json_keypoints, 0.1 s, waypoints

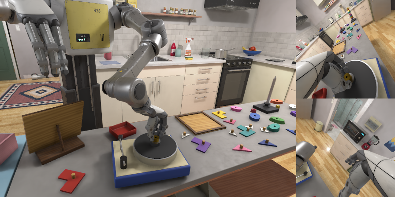R 608 -321 423, 0 0 -100, 100 0 0, 104, tips 9 -10 133, 25 112 135, 7 113 135, -11 113 131. L 653 -17 127, 0 1 -100, 6 -100 -1, 24, tips 15 -30 134, 25 -70 135, 6 -70 137, -11 -62 132. Camera 1049 -419 504, -69 62 -37, 66 75 3
{"right": {"points": [608.2, -321.3, 543.1, 546.3, -321.2, 423.1, 670.0, -321.4, 423.0], "thumb": [8.8, -9.9, 133.1], "index": [24.9, 112.2, 134.9], "middle": [6.5, 112.7, 135.3], "ring": [-11.4, 113.1, 131.4]}, "left": {"points": [652.9, -18.0, 246.6, 653.9, -39.1, 126.4, 651.2, 4.4, 126.7], "thumb": [15.1, -29.8, 134.2], "index": [25.1, -69.7, 135.4], "middle": [5.5, -69.5, 136.7], "ring": [-11.1, -61.8, 131.7]}}

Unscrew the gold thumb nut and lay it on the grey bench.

{"right": {"points": [608.0, -321.0, 542.8, 546.1, -321.1, 422.8, 669.8, -321.2, 422.8]}, "left": {"points": [655.0, -17.9, 246.2, 635.5, -38.0, 126.2, 674.9, 1.3, 126.2], "thumb": [14.3, -24.4, 134.2], "index": [25.1, -75.4, 135.4], "middle": [6.7, -76.0, 135.6], "ring": [-11.1, -76.0, 131.6]}}
